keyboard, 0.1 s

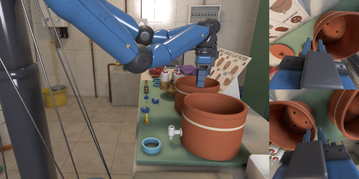R 277 238 752, 1 100 0, -21 1 -98, 24. L 363 237 917, 0 100 0, -67 0 -74, 25. Base. Camera 1223, 0 33 94, 100 1 0

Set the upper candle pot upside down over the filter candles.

R> a1 f12 L> d1 f11 s1
